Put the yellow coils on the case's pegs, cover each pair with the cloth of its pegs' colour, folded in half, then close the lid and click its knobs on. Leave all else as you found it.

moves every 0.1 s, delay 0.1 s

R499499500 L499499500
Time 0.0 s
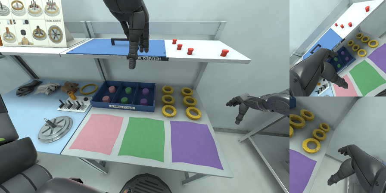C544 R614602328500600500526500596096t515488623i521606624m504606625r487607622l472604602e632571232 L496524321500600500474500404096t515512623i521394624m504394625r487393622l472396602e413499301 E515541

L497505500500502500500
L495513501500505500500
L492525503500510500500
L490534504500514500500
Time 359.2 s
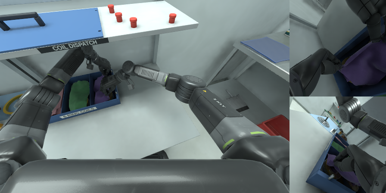C557 R443622339463593497412464468000t514546623i522554626m504553625r487552622l472553610e546578312 L428622382464593509412469464000t518453624i522444627m504454622r487448622l472447610e400578300 E500554

Rt501479502i498513499m501513501r501509499l500510500 Lt496525501i500487498m500478503r501488499l501488499
Rm500507500r501505499l501507499 Lt496523502m500482503l501495499
Rt500494500i500503500m500502500 Lt499507501i500497500m500493501
Rt500500501i501500500 Lt500499500i500501500m500501500r500499500
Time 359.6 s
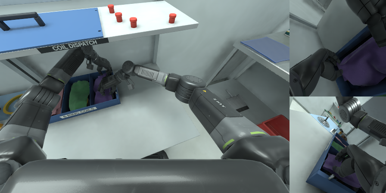C557 R442622339463593496412464468026t515526624i520567625m504567625r488565622l472567609e546578312 L428622382464593509412469464030t514476624i521432625m504431625r488434621l472432609e400578300 E500554

R502498499500500499500t500502500
R502496500500500498500i500499500e499492502 L503498500t500497500i500502500
R503494500501500497500 L504497500
R503493500502500497500 L504496500500500499500
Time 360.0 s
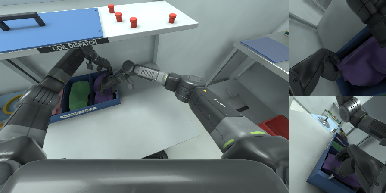C557 R443622339465594497412466468024t515528624i521567625m504567625r488567622l473569609e546576313 L429622382464593509412469464025t515473624i521433625m504433625r488433621l472432609e400578300 E500554

R504492499502500496500 L504494500501501497500
R505490500502501495500 L505492500502501495500
R506488501501501495500 L506490500503502493500
R508488502 L506489501503502491500
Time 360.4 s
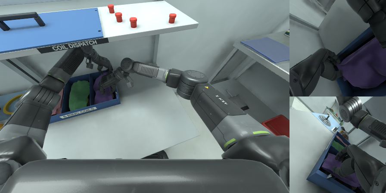C557 R444619339470595499410471467024t515528624i521566625m504567625r488567622l473569609e547573314 L430620383467594510411472464024t515473624i521434625m504434625r488433621l472432609e400578300 E500554

R509487501501500498500 L507487501504502489500
R510486502 L507486501504502488500
R509486501 L507486501504503488500
R508488501 L506487501504503488500
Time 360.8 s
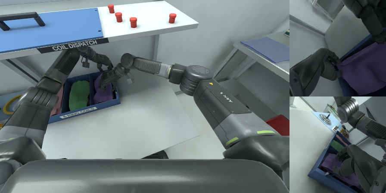C557 R448614341473596500409475468024t515528624i521566625m504567625r488567622l473569609e550568315 L433616384483597516407489466024t515473624i521434625m504434625r488433621l472432609e398580298 E500554

R507491501 L505491500503502491500
R504495500 L503495499502501495500
hold
hold
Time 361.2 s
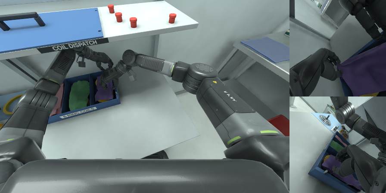C557 R449611341473596500409475468024t515528624i521566625m504567625r488567622l473569609e552567316 L435613384494598520405500468024t515473624i521434625m504434625r488433621l472432609e398581297 E500554

Rr500499500
R498500499499502500500t500504500i500496500m500495500r500494500l500495500 L500500499500500499500
R496501500499505499500 L499501499500500498500
R493503500499510499500t500504500i500495500m500495500l500495500e497492502 L497503498501501497500
